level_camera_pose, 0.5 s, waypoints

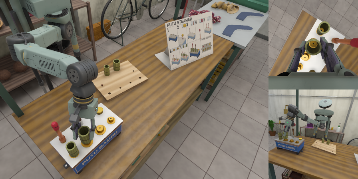R -143 590 296, -6 94 -32, -99 0 17, 42. Base. Camera 781, 5 75 66, 100 -7 0
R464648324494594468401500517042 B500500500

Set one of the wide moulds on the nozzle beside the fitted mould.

R464653324494594468401500517037
